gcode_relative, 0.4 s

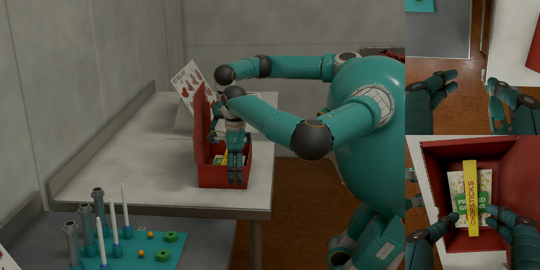R 497 1 932, 1 0 -100, 100 1 1, 44, tips 0 -31 146, 12 30 147, -12 30 147. L 422 305 941, -1 0 -100, 0 -100 0, 49, tips 0 34 145, 12 -33 146, -12 -32 147. Base. Camera 261 1567 1548, 19 -92 -35, -98 -18 -5

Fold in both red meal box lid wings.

T1 G91 G1 X-6.3 Y-37.2 Z34.5 A12.7 B-4.2 C5.6 S53.7
T1 M100 (thumb) 0.0 -6.2 0.0
T1 M100 (index) 0.0 5.8 0.0
T1 M100 (middle) 0.0 5.1 0.0
T2 G91 G1 X27.9 Y-16.8 Z17.9 A-8.4 B-1.8 C-10.9 S55.8
T2 M100 (thumb) 0.0 2.6 0.0
T2 M100 (index) 0.0 -2.9 0.0
T2 M100 (middle) 0.0 -4.1 0.5
